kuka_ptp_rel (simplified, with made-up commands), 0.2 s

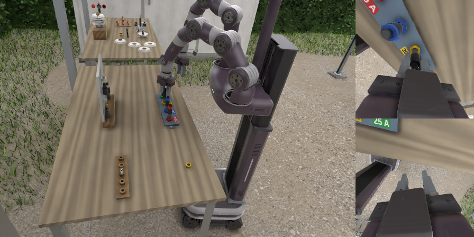R joints 32 3 55 103 0 19 -65, 298 -338 121, -1 1 -100, 55 -84 -1, 39. L joints -43 43 28 75 0 34 104, 392 -118 82, 0 0 -100, 88 -48 0, 26. Torso joints 812. Base. Camera 386 1118 815, -5 -81 -59, -100 1 8

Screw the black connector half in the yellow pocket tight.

L: PTP_REL {A1 0.01, A2 -0.04, A3 -0.02, A4 0.01, A5 0.04, A6 0.04, A7 -15.56}
L: GRIP(0.0)
